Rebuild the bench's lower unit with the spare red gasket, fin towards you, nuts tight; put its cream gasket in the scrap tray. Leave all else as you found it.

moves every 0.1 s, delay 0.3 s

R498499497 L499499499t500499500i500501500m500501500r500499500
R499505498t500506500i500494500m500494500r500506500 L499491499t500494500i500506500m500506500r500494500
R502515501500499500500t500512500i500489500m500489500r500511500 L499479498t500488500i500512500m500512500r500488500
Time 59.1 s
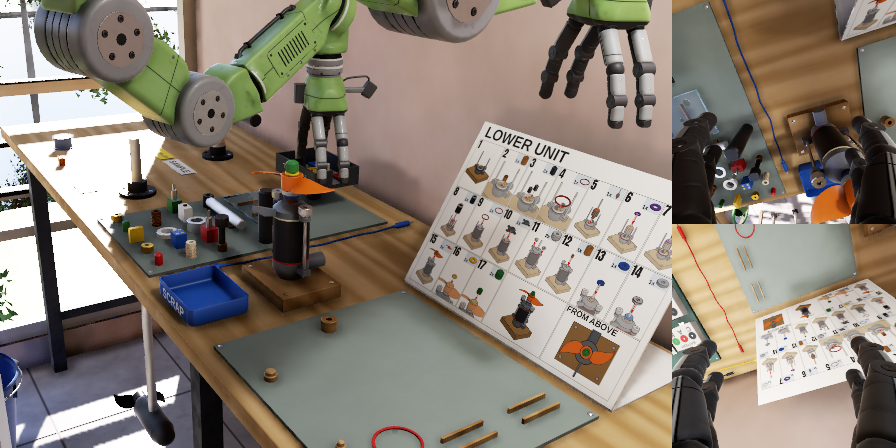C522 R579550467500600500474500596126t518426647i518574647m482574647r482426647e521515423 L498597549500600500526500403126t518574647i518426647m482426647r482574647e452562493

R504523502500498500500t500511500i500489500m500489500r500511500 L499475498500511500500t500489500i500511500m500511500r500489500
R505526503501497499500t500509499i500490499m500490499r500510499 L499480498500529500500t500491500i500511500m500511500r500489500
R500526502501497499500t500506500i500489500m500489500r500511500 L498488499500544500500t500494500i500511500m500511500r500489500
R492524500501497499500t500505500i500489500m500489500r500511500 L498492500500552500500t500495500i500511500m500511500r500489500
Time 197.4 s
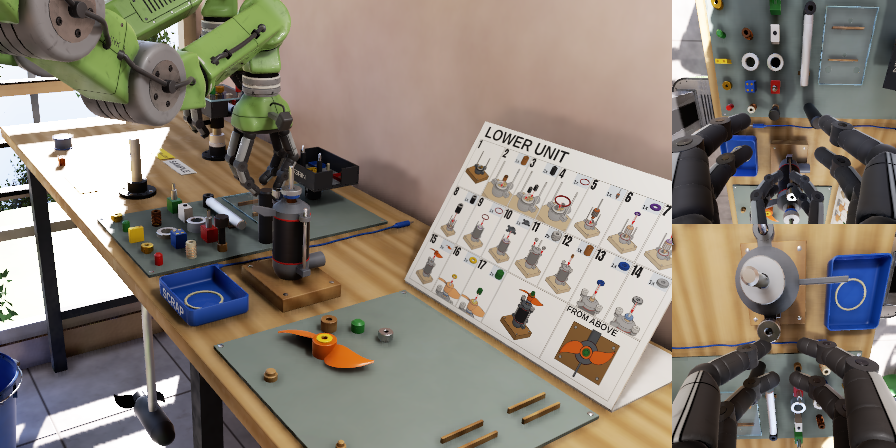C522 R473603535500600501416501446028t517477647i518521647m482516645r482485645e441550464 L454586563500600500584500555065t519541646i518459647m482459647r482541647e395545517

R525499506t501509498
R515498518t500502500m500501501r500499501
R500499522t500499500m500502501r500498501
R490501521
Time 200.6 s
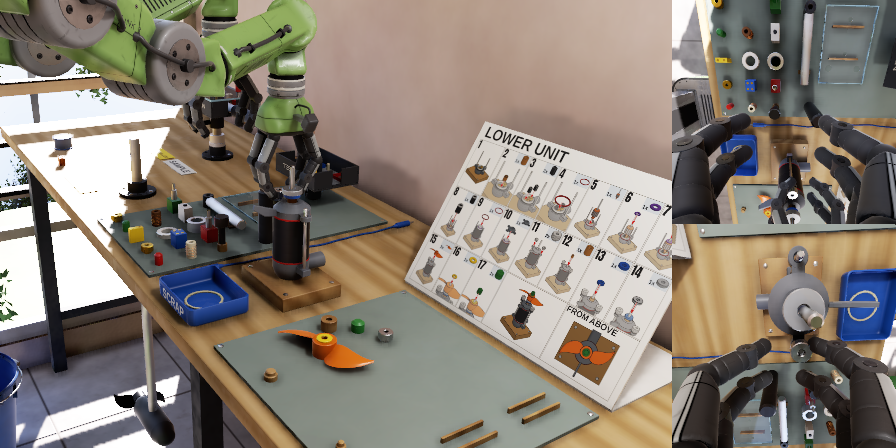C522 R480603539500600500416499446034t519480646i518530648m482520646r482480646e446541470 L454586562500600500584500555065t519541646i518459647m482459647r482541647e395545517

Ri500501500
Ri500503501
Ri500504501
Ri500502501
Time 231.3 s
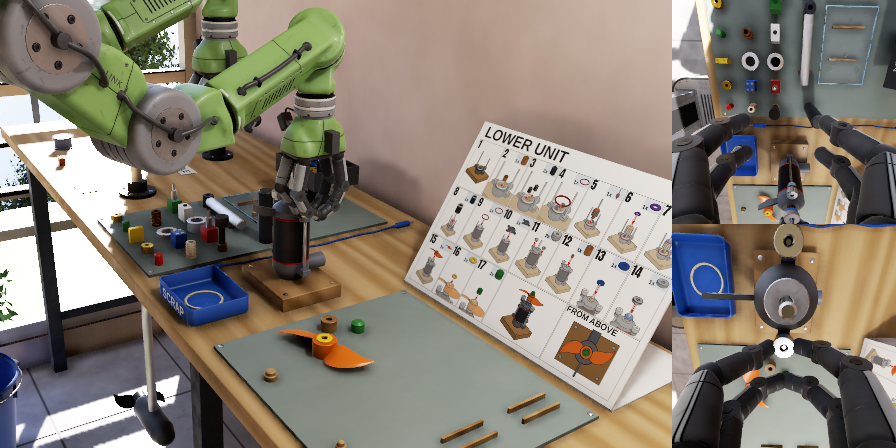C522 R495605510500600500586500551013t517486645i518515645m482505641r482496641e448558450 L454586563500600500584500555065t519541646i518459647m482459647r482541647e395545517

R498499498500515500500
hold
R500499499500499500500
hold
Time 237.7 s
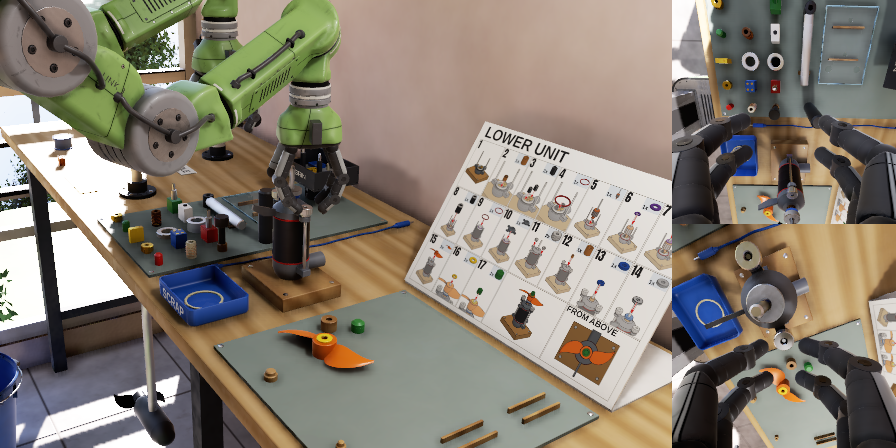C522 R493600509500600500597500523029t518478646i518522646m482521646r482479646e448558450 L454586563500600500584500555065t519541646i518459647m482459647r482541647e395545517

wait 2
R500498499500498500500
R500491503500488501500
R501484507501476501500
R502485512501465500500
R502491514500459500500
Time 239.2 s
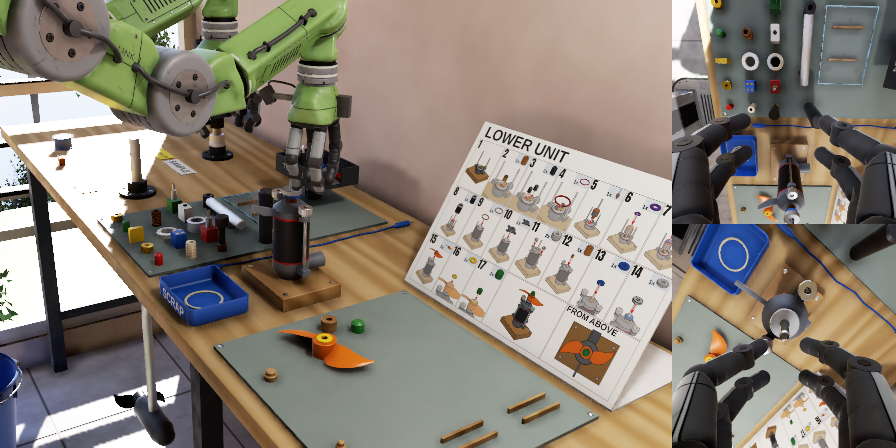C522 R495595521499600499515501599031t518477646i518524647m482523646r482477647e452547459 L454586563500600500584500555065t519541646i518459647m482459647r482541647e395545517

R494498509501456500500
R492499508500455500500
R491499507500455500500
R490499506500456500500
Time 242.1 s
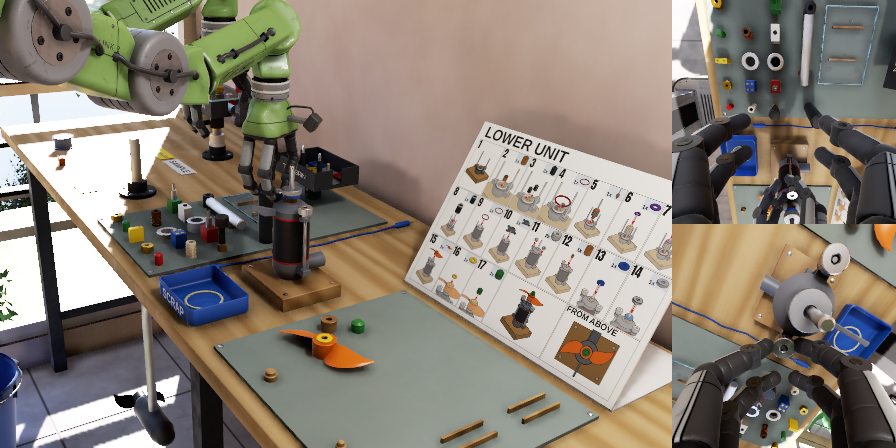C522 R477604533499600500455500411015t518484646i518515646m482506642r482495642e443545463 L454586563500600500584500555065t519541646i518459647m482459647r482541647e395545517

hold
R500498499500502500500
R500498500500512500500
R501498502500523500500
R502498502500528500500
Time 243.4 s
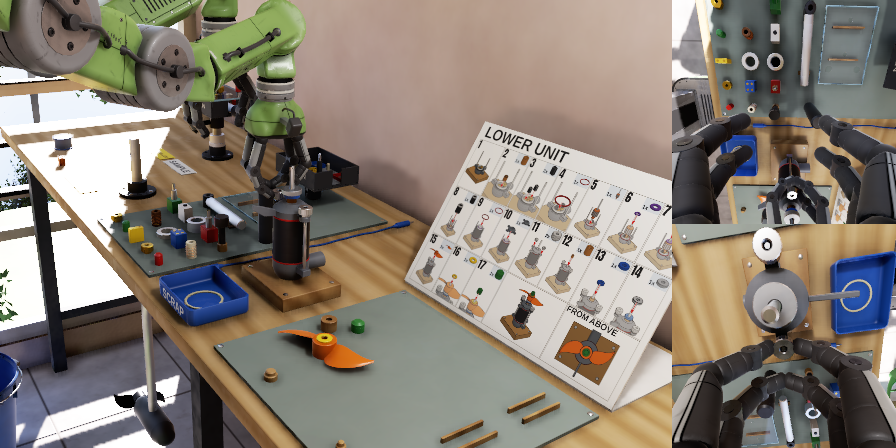C522 R479605535499600500407499464014t517485645i518515646m482505641r482496641e445543466 L454586563500600500584500555065t519541646i518459647m482459647r482541647e395545517

hold
R500498499
hold
Rt501526487i499463478m500473483r500527483
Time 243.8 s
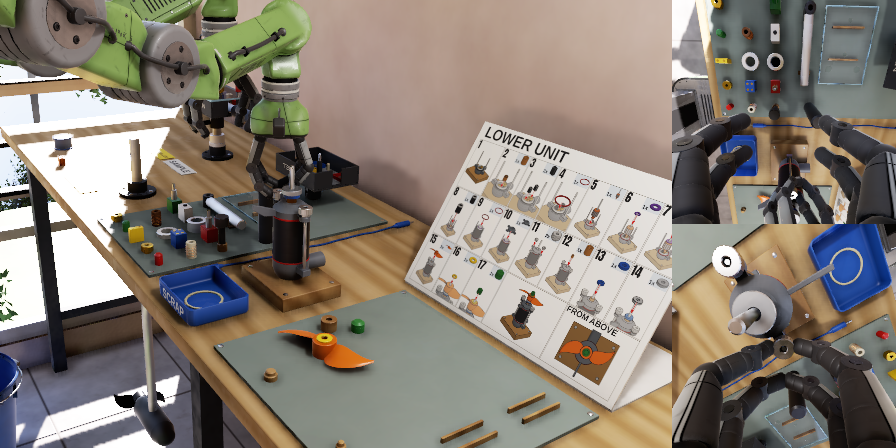C522 R480605535499600501400499494014t517485645i518515646m482505641r482496641e445544466 L454586563500600500584500555065t519541646i518459647m482459647r482541647e395545517

Rt500509496i500486494m500490495r500510495
R500497499t500499500i500500501m500500501r500500499
Rt500499500i500501500m500501500r500499500
R499497499500497500500t500499500i500501500m500501500r500499500
R497498498500481500500t500498500i500501499m500501499r500499500
R494499497500463499500t500497500i500501499m500502500r500499500
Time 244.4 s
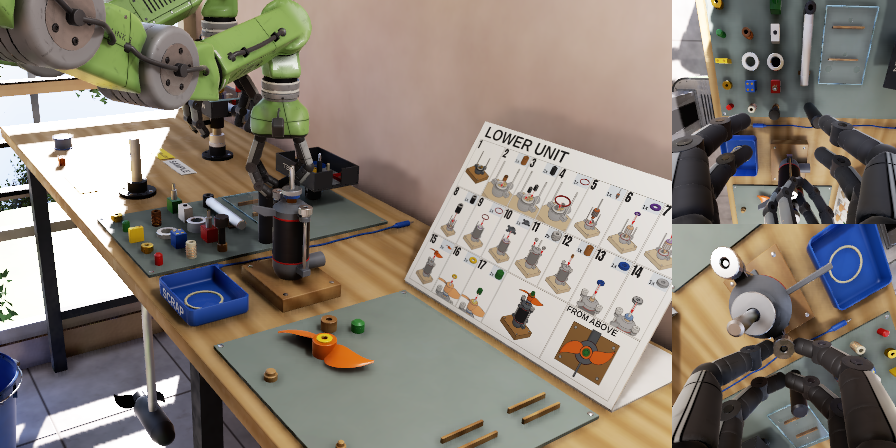C522 R480604535499600501400499494018t517483646i518517647m482507643r482494642e446543466 L454586563500600500584500555065t519541646i518459647m482459647r482541647e395545517

R492500495500454499500t500499500m500501500
R492499494500452500500t500501500m500501500
R494499493500451500500m500502500r500498500
R495500493500454500500t501500500i500501500m500507502r500491502
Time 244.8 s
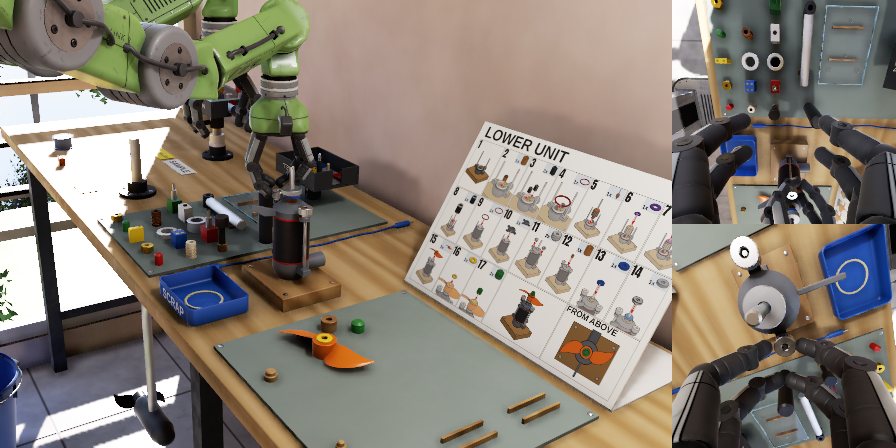C522 R479604535500600501412500453023t517480646i518519646m482509643r482493643e444544465 L454586563500600500584500555065t519541646i518459647m482459647r482541647e395545517

R497500495500471500500t501499500
R498499497500489500500t501498501m500507503r500491503
Ri500501501m500506502r500494502
Rt500498501r500495502
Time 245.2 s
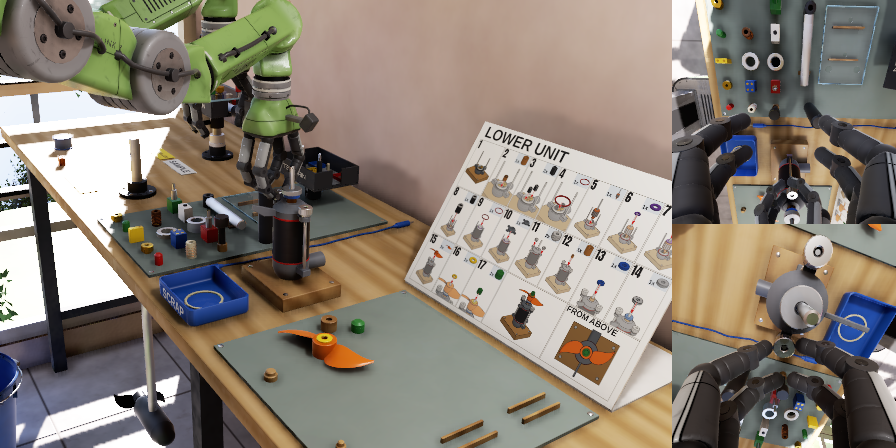C522 R477604533499600500453500412023t518481646i518520646m482514644r482487644e443545463 L454586563500600500584500555065t519541646i518459647m482459647r482541647e395545517

R500500498t500502500i500498500m500500501r500500501
R500501498t500508500i500492500m500493501r500507501
R499502499t500503499i500495498m500497499r500504499
R499501499t500514494i500479491m500480491r500520491
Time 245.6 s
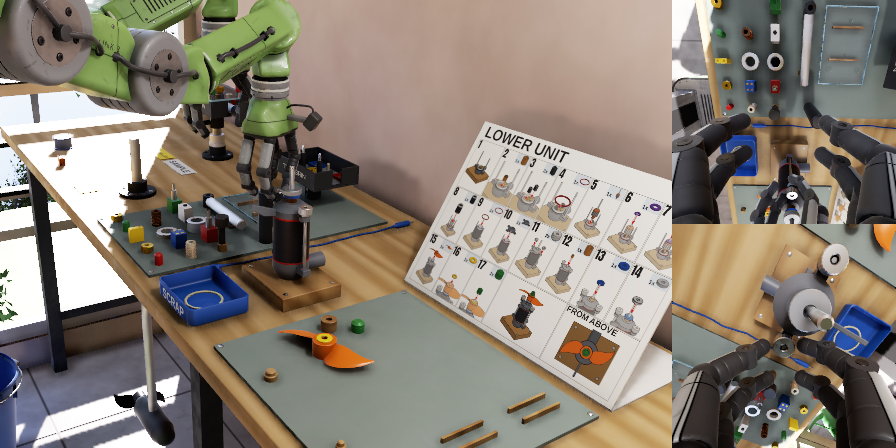C522 R477604533499600500455500411026t518479647i518521647m482519646r482481646e443545463 L454586563500600500584500555065t519541646i518459647m482459647r482541647e395545517

Rt500526486i500463479m500466480r500534479
Rt500533479i500455468m500460471r500540470
Ri500456469m500468476r500533476
Rt500533480i500455469m500467476r500533476
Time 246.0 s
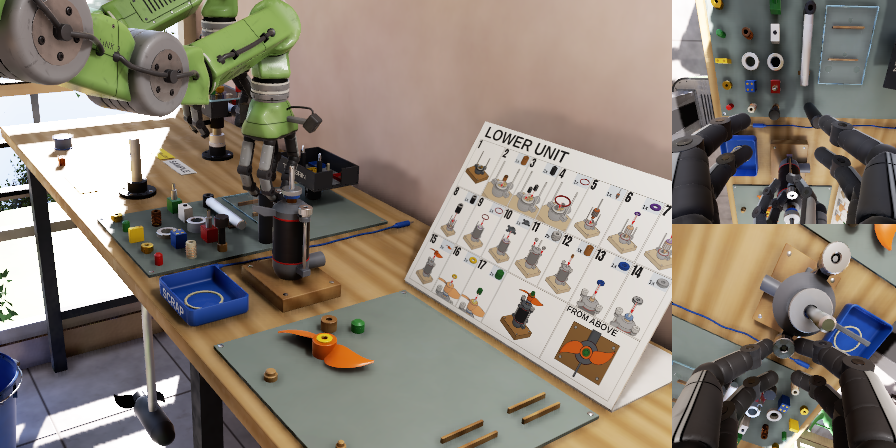C522 R477605533499600500454500411015t518485646i518515645m482507642r482494642e443545463 L454586563500600500584500555065t519541646i518459647m482459647r482541647e395545517

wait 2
R500499500500512500500
R501499501500523500500
R502499502500529500500
R502499502500529500500
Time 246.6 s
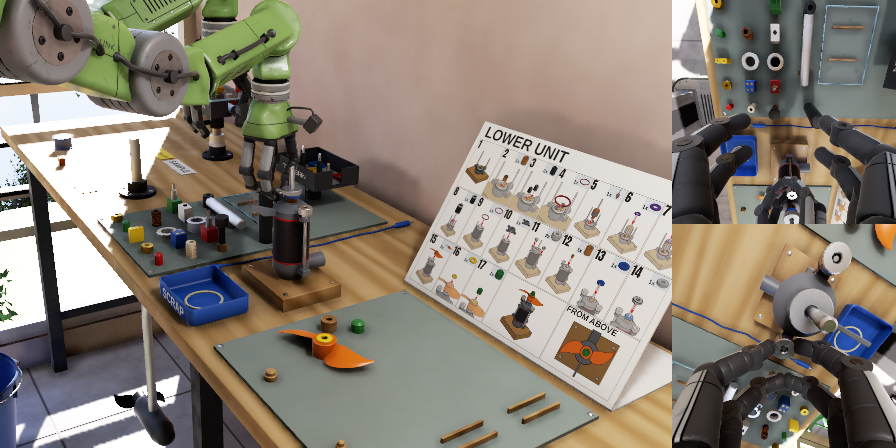C522 R477605533499600500449500414013t518486645i518515645m482504641r482495641e443545464 L454586563500600500584500555065t519541646i518459647m482459647r482541647e395545517

R502498501500530500500
R502499501500529500500
R502499500500522500500
R498499498500490500500
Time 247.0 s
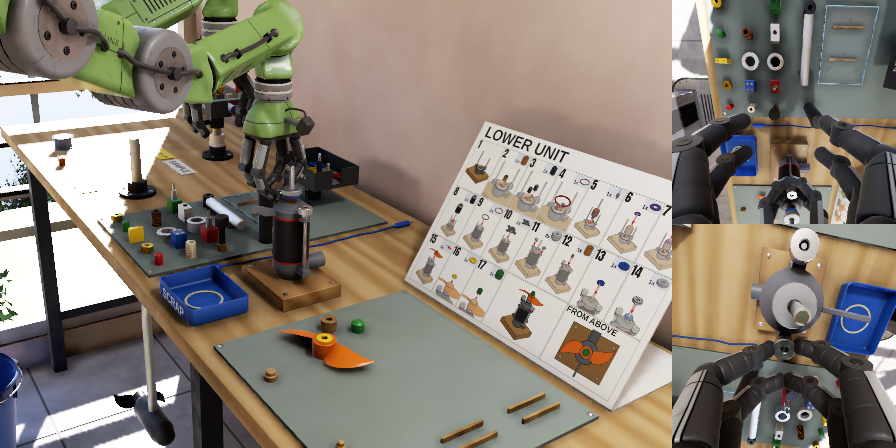C522 R478605535499600500423499437013t517486645i518515645m482504641r482495641e444544465 L454586563500600500584500555065t519541646i518459647m482459647r482541647e395545517

hold
hold
hold
Rt501532481i499455468
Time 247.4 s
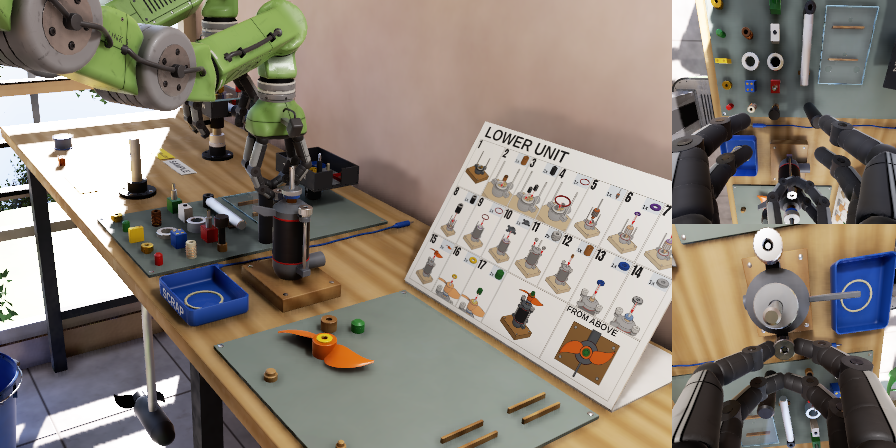C522 R478605535499600500418499443013t517486645i518515645m482504641r482495641e444544465 L454586563500600500584500555065t519541646i518459647m482459647r482541647e395545517

R499498498t501517492i499474488m500482490r500519490
Rt499500500i500499500m500499500r500501500
R499497498t500499500i500501500m500501500r500499500
Rt500499500i500501500
R499498498500496500500t500499499i500501499m500501499r500499499
R498498498501488499500t500499499i500502499m500502499r500498499
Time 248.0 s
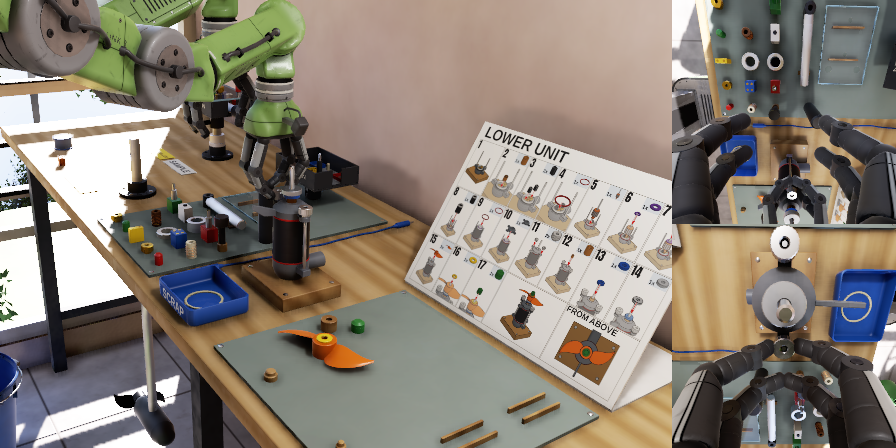C522 R478604535499600500419499442017t517484646i518516646m482506642r482494643e444544465 L454586563500600500584500555065t519541646i518459647m482459647r482541647e395545517

R498498497501482499500i500502500
R498499496500480499500m500501500r500499500
R498499496500485500500t500500501m500505502r500495502
R499499497500492500500t501499501i500501501m500509504r500492504
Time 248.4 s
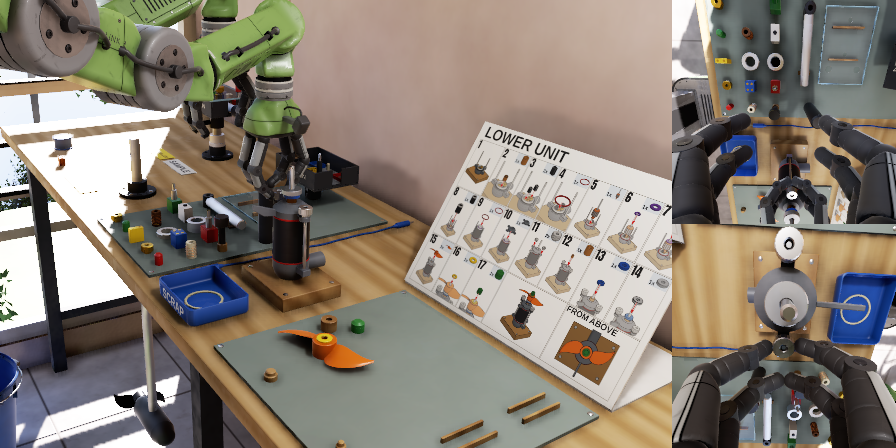C522 R478604535500600500425500433021t517482645i518519645m482508641r482492642e443544464 L454586563500600500584500555065t519541646i518459647m482459647r482541647e395545517

Rt501498501m500510504r500491504
Ri500501501r500493503
R499500499i500501500m500505501r500495501
Rt500499501m500503501r500497501
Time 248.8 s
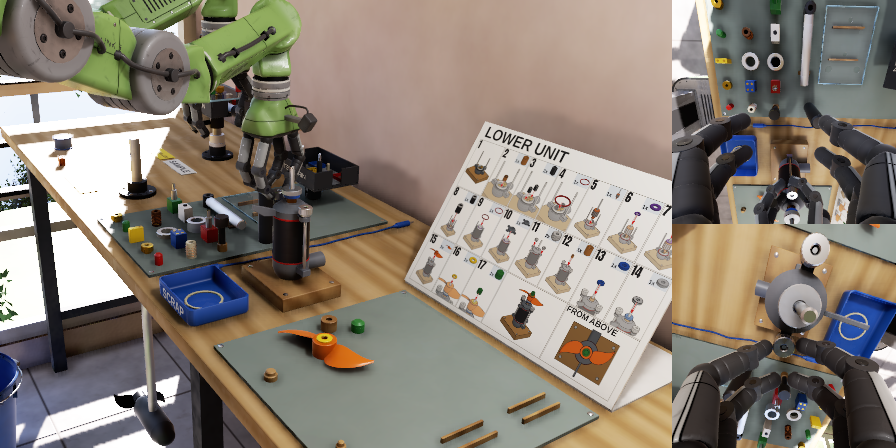C522 R477604534500600500439500421023t518481646i518520646m482514644r482486644e443545464 L454586563500600500584500555065t519541646i518459647m482459647r482541647e395545517

hold
Rt500505500i500494500m500496501r500505500
R499500498i500489500m500490500r500510500
R499501498t500505500i500493500m500493500r500505500
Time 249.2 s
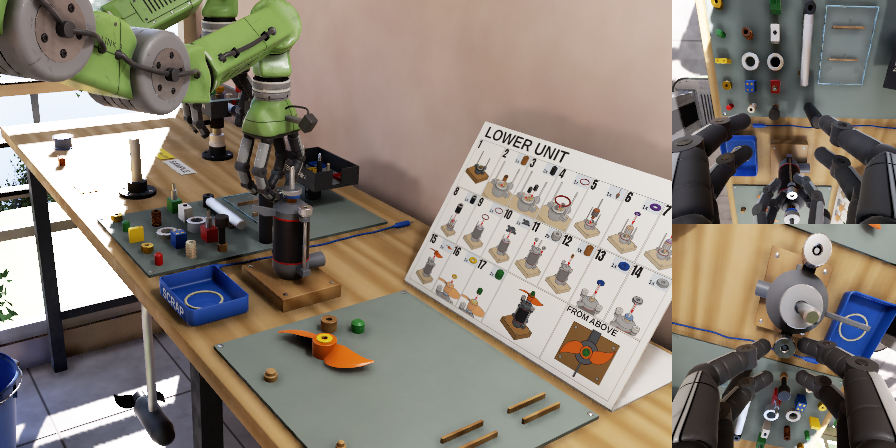C522 R477604534500600500438500421026t518479647i518521646m482521646r482480647e443545464 L454586563500600500584500555065t519541646i518459647m482459647r482541647e395545517

Rt500499500i500501500m500495500r500505500
Rt500507498i500488496m500492497r500509497
Rt500521490i500469484m500474485r500527485
Rt500532482i500455470m500461472r500539472
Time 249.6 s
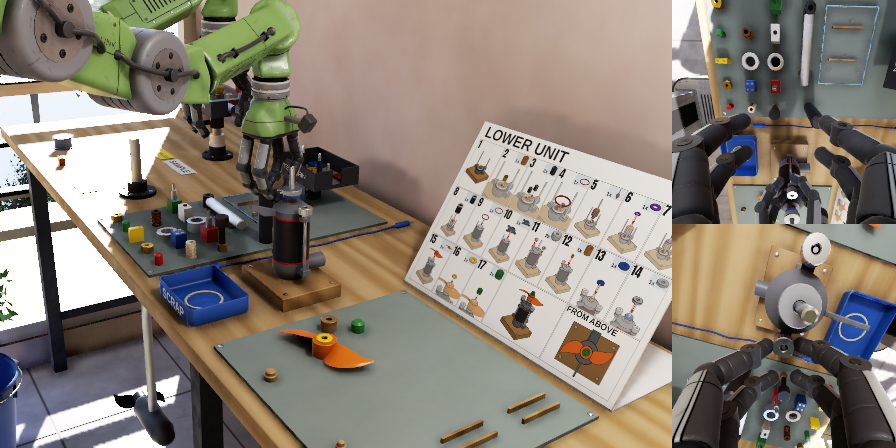C522 R477604534500600500438500421019t518483647i518517647m482512647r482488647e443545464 L454586563500600500584500555065t519541646i518459647m482459647r482541647e395545517

Rt500534478i500452464m500463470r500537470
Rt500534479m500464472
Ri500452465r500536472
hold
R500499499500505500500
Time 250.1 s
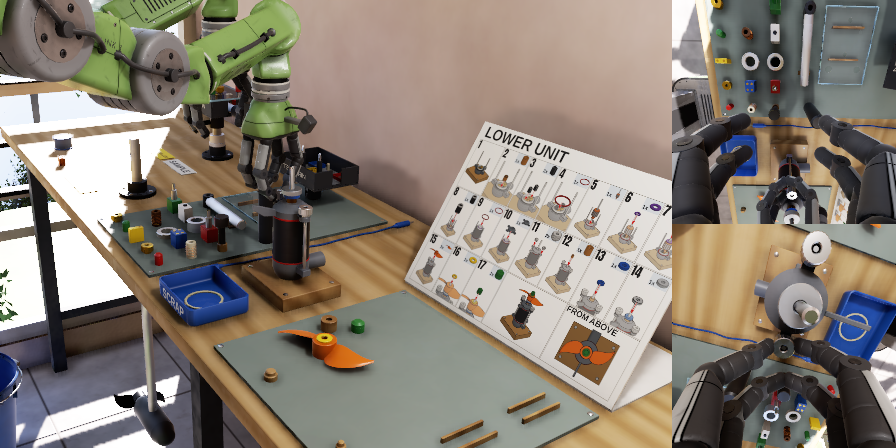C522 R477605534500600500438500421014t519486646i518515646m482505642r482496643e443545464 L454586563500600500584500555065t519541646i518459647m482459647r482541647e395545517

R501499500500514500500
R502499500500520500500
R502499500501523500500
R502499500501523500500
R502499500500523500500
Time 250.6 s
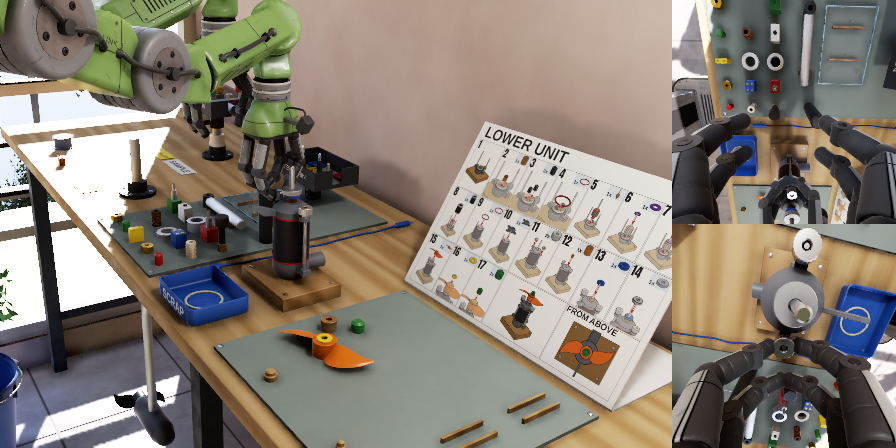C522 R478605535500600500423500436013t518486646i518515646m482505642r482496643e444544465 L454586563500600500584500555065t519541646i518459647m482459647r482541647e395545517

R499499498500500500500
hold
hold
hold
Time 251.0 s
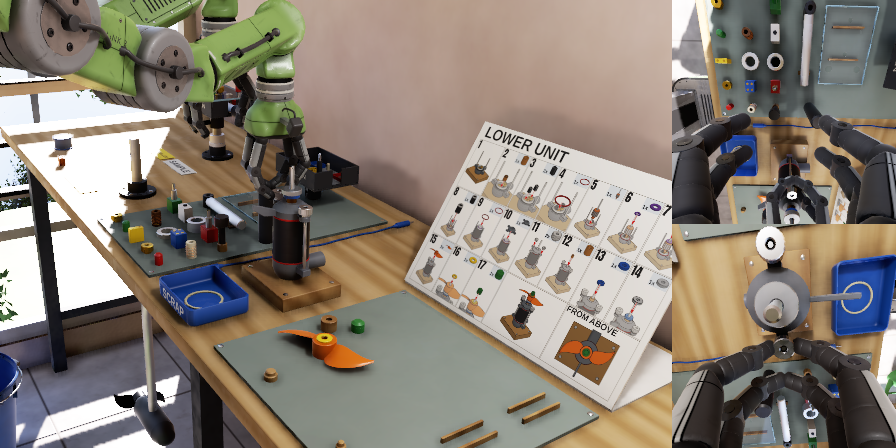C522 R478605535500600500416500446013t517486646i518515646m482505642r482496643e444544465 L454586563500600500584500555065t519541646i518459647m482459647r482541647e395545517

hold
Rt501532481i500454468m500465474r500535474
R500498498t501517493i500475489m500481490r500519490
Rt500499500i500499500m500499500r500501500
R500497498i500501500m500501500r500499500
R499497498500499500500t500499499i500501499m500501499r500499499
R499498498500491500500t500499499i500501499m500501499r500499499
R498499497500483500500t500498500i500502500m500502500r500498500
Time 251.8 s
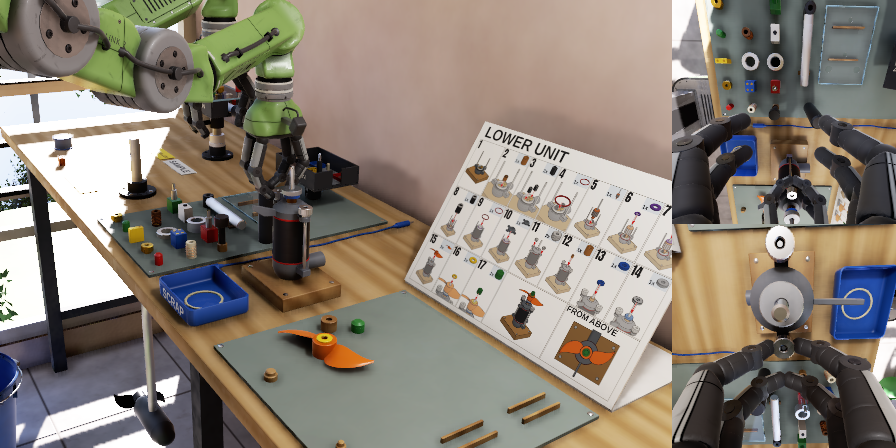C522 R478604535500600500416500445018t517483646i518517647m482507644r482494644e444544465 L454586563500600500584500555065t519541646i518459647m482459647r482541647e395545517

R497499496500479499500t501495501i500504500m500509502r500491502
R497499496500479499500t501496501i500504500m500510503r500489503
R498499497500486500500t501499501i500502500m500510503r500490503
Rr500493502
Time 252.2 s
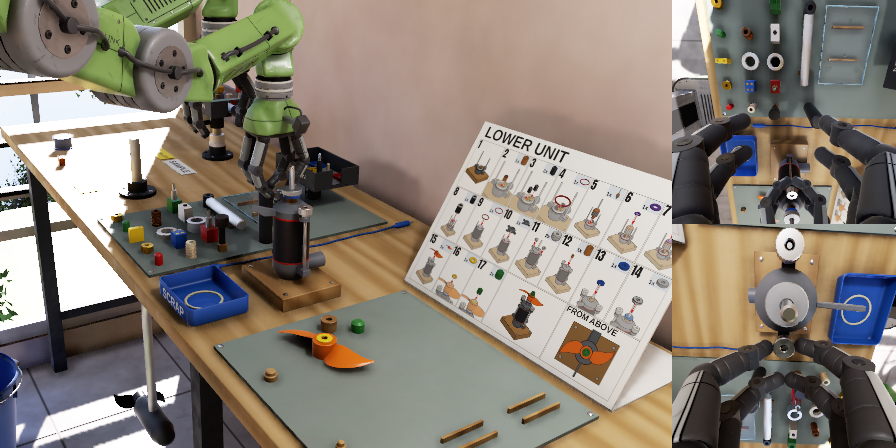C522 R478604534500600500426500433021t517481646i518519647m482509643r482492643e443544464 L454586563500600500584500555065t519541646i518459647m482459647r482541647e395545517

Rm500504501
hold
Rt500504500i500497500m500498500r500503500
R499501499t500506500i500491500m500491500r500505500
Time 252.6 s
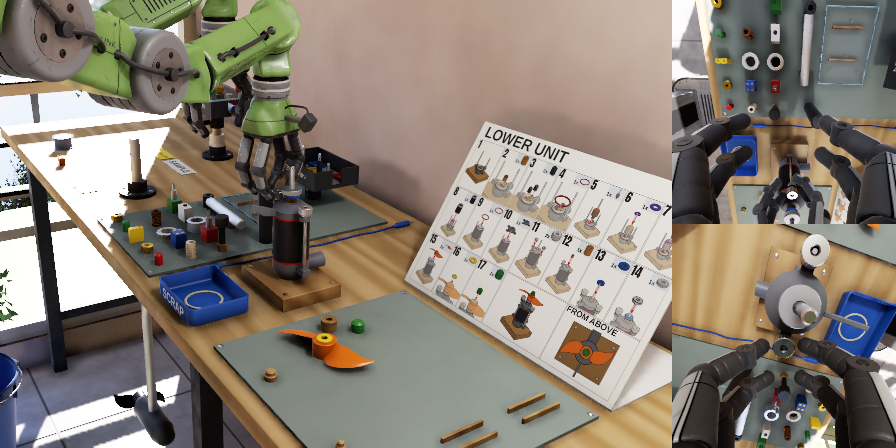C522 R477604534500600500438500422026t518479647i518521647m482520646r482480647e443544464 L454586563500600500584500555065t519541646i518459647m482459647r482541647e395545517

Rt500506500i500490500m500490500r500505500
R499501499i500499500m500495500r500505500
Rt500501499m500496500r500505500
Rt500509497i500487496m500491497r500509497
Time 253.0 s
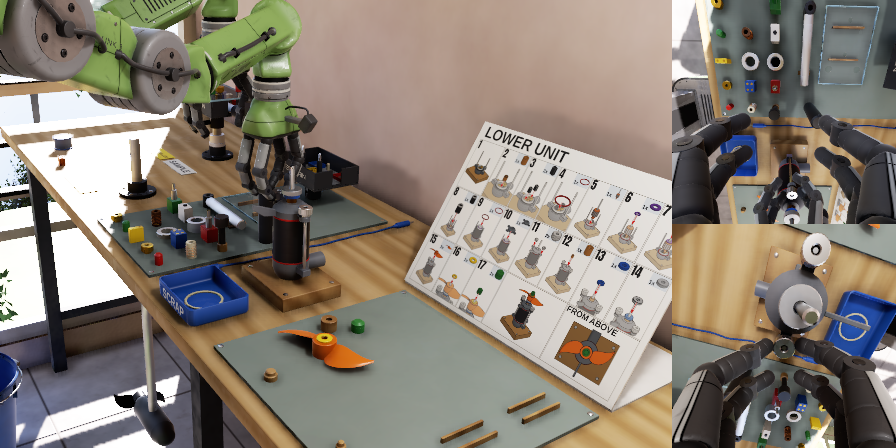C522 R477604534500600500438500422018t518483647i518517648m482514647r482484647e443544464 L454586563500600500584500555065t519541646i518459647m482459647r482541647e395545517

R499500498t500522490i500467484m500473485r500526486
Rt500533481i500454469m500461471r500538472
Rt500536477i500451464m500462469r500538470
Ri500451464
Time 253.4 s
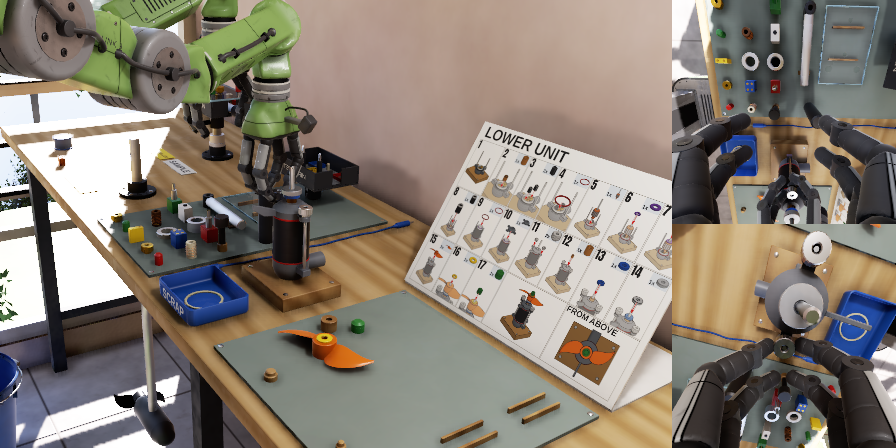C522 R477605534500600500438500422015t519485647i518516647m482504643r482493644e443545464 L454586563500600500584500555065t519541646i518459647m482459647r482541647e395545517

Rm500464471
R500499498501501500500
R500499499501509500500t499535478
R501499500500517500500
R502499501500522500500
R502499501500523500500
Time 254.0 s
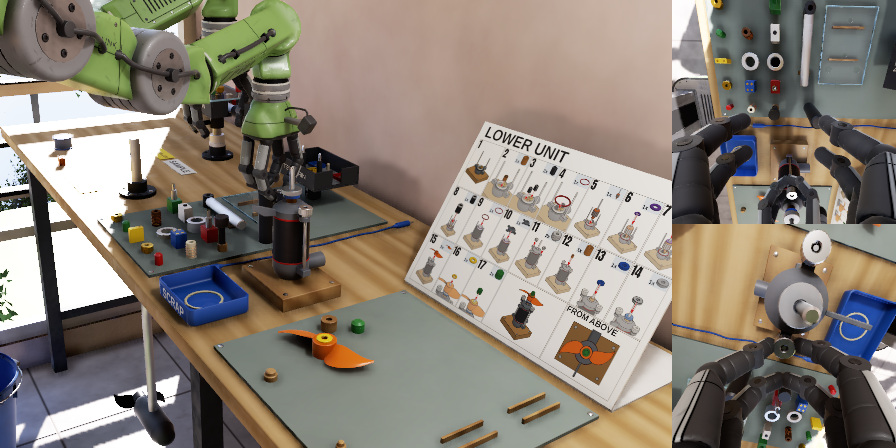C522 R477605534500600501434501425014t519486646i518516647m482503643r482494643e443545464 L454586563500600500584500555065t519541646i518459647m482459647r482541647e395545517

R502499501500523500500
R502499500500523500500
R502499500500524500500
R502499500501523500500
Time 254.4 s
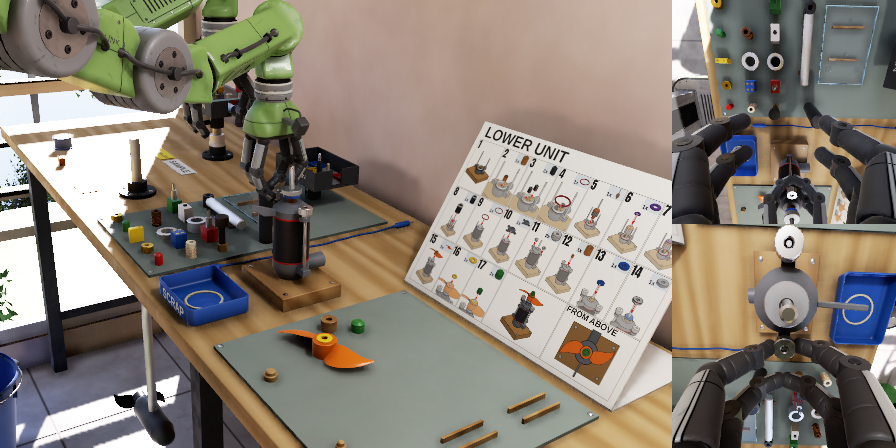C522 R478605535500600500416500446013t517486646i518515646m482503643r482494643e444544465 L454586563500600500584500555065t519541646i518459647m482459647r482541647e395545517

R501499499501515500500
hold
R499499498500499500500
hold
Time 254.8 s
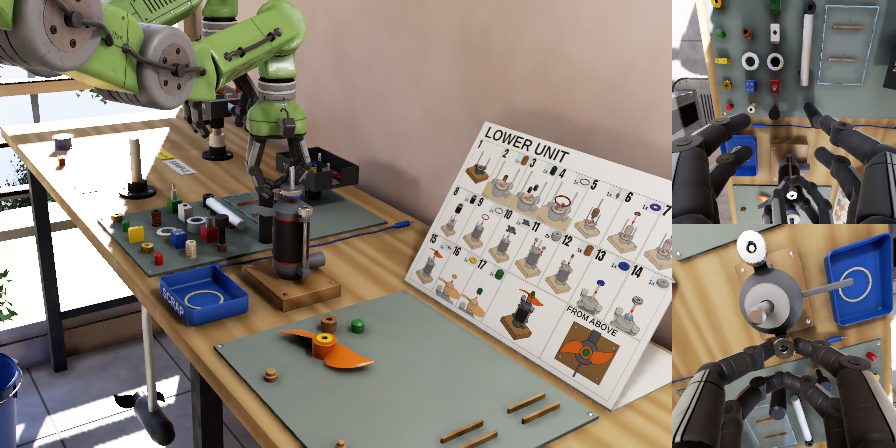C522 R480605536500600500403500474013t516486646i518515646m482503643r482494643e445544466 L454586563500600500584500555065t519541646i518459647m482459647r482541647e395545517

hold
hold
hold
Rt502526486i499463478m500473481r500528482
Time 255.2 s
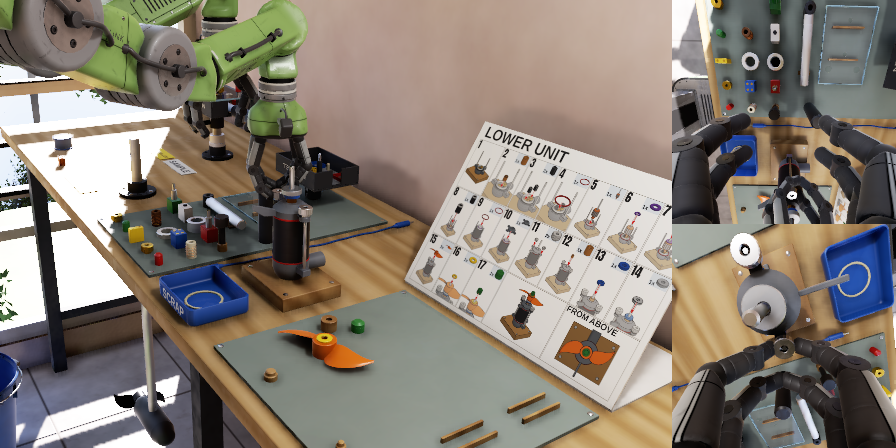C522 R480605536500600500404500474014t516486646i518515647m482503643r482494643e445544466 L454586563500600500584500555065t519541646i518459647m482459647r482541647e395545517

R499498499t501508497i500488496m500491496r500509496
R499497499t500499500i500500501m500501500r500500501
R499497498500498500500t500499500i500501500r500499500
R498497497500484500500t500499499i500501499m500501499r500499499
R496498496500468500500t500499499i500502499m500501499r500498499
R494499495500460500500t501495500i500505499m500508501r500493501
R494500494500461500500m500512502r500491502
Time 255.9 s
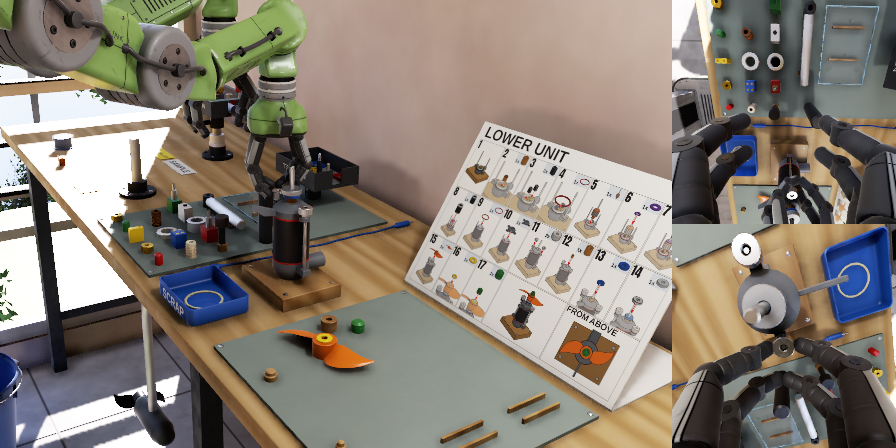C522 R479604535500600500409500460019t516483646i518518647m482506643r482491644e445544466 L454586563500600500584500555065t519541646i518459647m482459647r482541647e395545517

R497499496500475500500t502497501i500502500m500512503r500491503
Rm500508502r500494502
Rt501500500r500496501
Rm500502501
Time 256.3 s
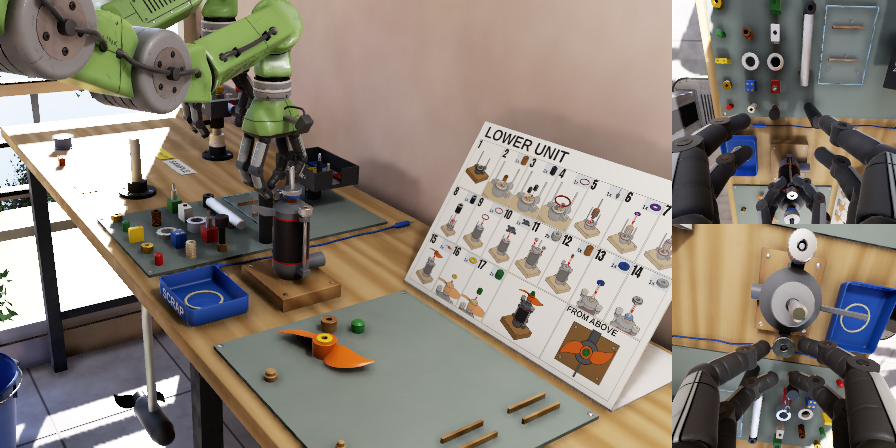C522 R477604534500600500434500425027t517479647i518522646m482516645r482483645e443544464 L454586563500600500584500555065t519541646i518459647m482459647r482541647e395545517

Rt500504500i500497500m500499501r500502500
R499500498t500509500i500492500m500493500r500508500
R499501498501499500500t500504500i500497500m500498500r500502500
Rt500509496i500485495m500485495r500514495
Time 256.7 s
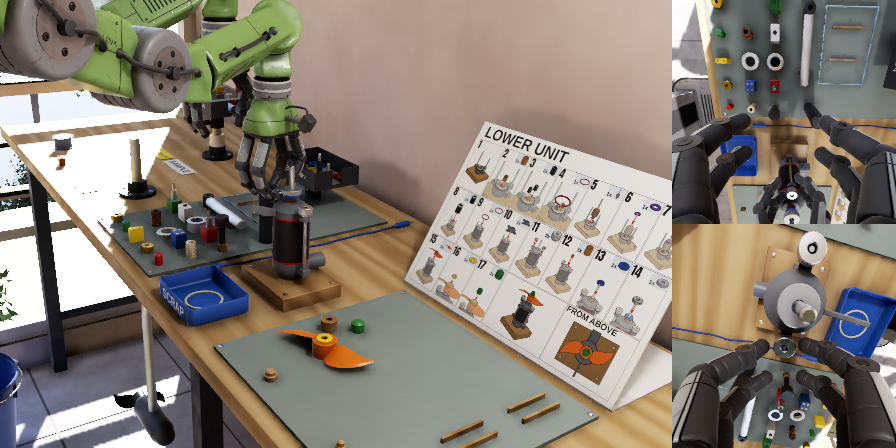C522 R477604534500600500435500424023t518481647i518520647m482519647r482481646e443544464 L454586563500600500584500555065t519541646i518459647m482459647r482541647e395545517

R499500498500500500500t500521489i500468483m500470484r500530484
Rt500532480i500454469m500458470r500541471
Rt500533479i500455468m500466474r500534474
Rt500534479i500454467m500465474r500534474
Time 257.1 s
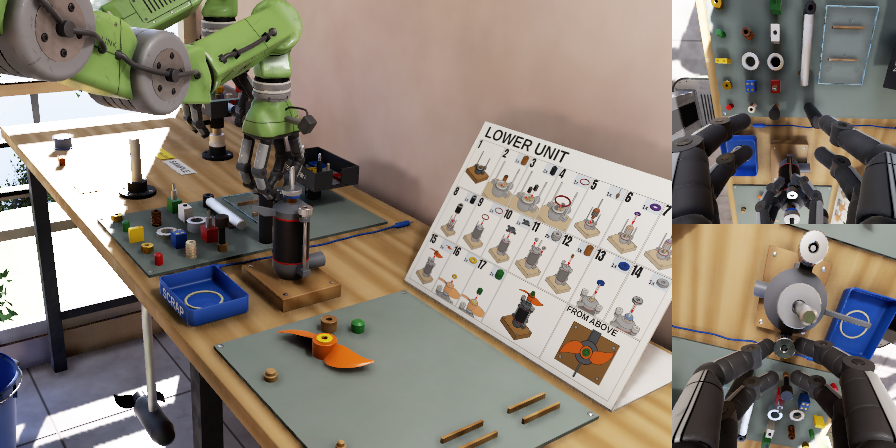C522 R477604534500600500435500424016t518485646i518516646m482505642r482495642e443545464 L454586563500600500584500555065t519541646i518459647m482459647r482541647e395545517

R498499499500502500500t500533480i500454468r500534475
R499499500500511500500
R500498502500521500500
R501498502501526500500
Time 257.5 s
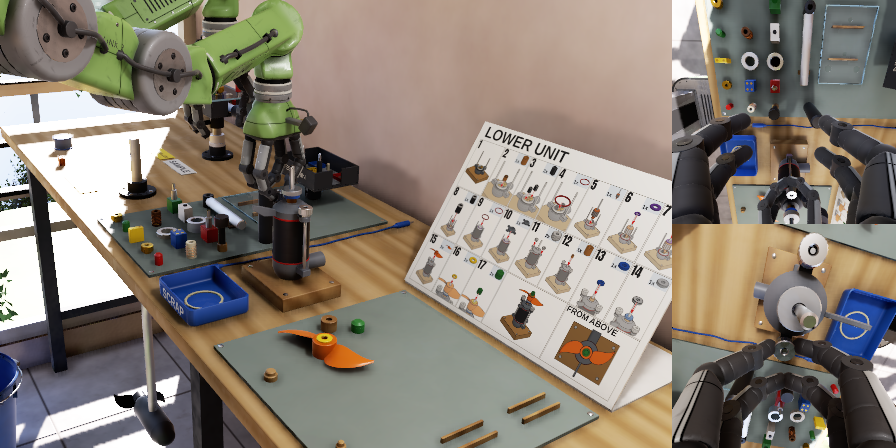C522 R478605534500600500433500426013t518486645i518515645m482505642r482495641e443545464 L454586563500600500584500555065t519541646i518459647m482459647r482541647e395545517

R501498503501528500500
R502499503500528500500
R502499502500527500500
R501498500500518500500
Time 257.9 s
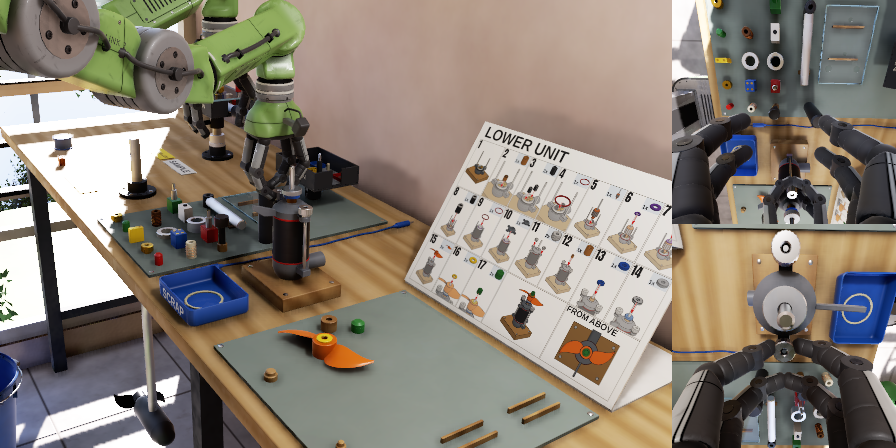C522 R479605535500600500411500454013t517486645i518515646m482505642r482495642e444544465 L454586563500600500584500555065t519541646i518459647m482459647r482541647e395545517

hold
hold
hold
Rt501517492i500474487m500481489r500519489
